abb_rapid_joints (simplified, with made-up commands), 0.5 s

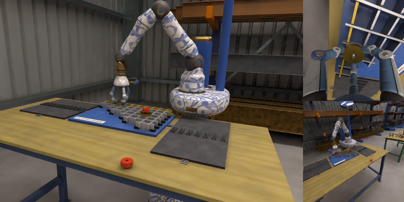R joints 48 33 -20 115 19 35 -67, 237 -376 915, 0 0 -100, 97 -25 0, 51, tips 0 -34 146, 27 16 146, -30 17 146. Torso joints 590. Base. Camera 1283 234 1207, -90 -36 -23, -38 93 3
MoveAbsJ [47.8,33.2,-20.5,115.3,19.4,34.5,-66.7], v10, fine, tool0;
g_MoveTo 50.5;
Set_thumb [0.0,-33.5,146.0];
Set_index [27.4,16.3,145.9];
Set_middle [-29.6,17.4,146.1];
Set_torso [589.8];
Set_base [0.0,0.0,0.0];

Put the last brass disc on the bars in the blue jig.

MoveAbsJ [48.0,33.6,-20.2,115.4,19.7,34.0,-66.8], v10, fine, tool0;
g_MoveTo 35.8;
Set_thumb [0.0,-24.1,143.4];
Set_index [14.6,10.5,141.7];
Set_middle [-14.6,10.4,141.1];
Set_base [-0.1,-0.2,0.0];
